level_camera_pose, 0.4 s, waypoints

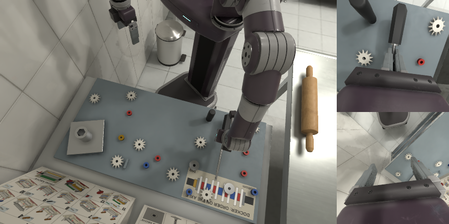R -156 567 614, 0 100 0, 61 0 -80, 94. L 240 785 249, 11 94 33, 95 0 -30, 9. Base. Camera 849, 1 91 42, 100 -1 0
R461642403500600500561500420094 L560696312511594533595500470009 B500500500

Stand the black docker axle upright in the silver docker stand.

R461642404 L531684296502600503593499463000
